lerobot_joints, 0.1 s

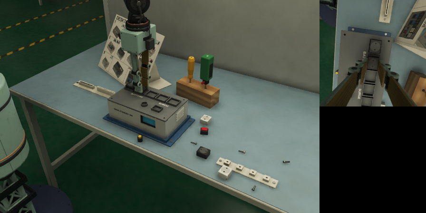R joints 44 37 124 0 19 -134, 481 -429 142, 0 0 -100, 100 1 0, 32. Torso joints 187. Base. Camera -357 -1098 759, 68 47 -56, 56 -83 -2
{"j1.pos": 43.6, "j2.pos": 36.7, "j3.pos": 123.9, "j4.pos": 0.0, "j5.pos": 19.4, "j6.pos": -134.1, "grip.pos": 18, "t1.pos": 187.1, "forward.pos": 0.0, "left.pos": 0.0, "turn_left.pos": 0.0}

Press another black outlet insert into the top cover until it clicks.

{"j1.pos": 43.5, "j2.pos": 36.7, "j3.pos": 124.0, "j4.pos": -0.1, "j5.pos": 19.3, "j6.pos": -134.0, "grip.pos": 0, "t1.pos": 187.1, "forward.pos": -0.1, "left.pos": 0.0, "turn_left.pos": 0.0}
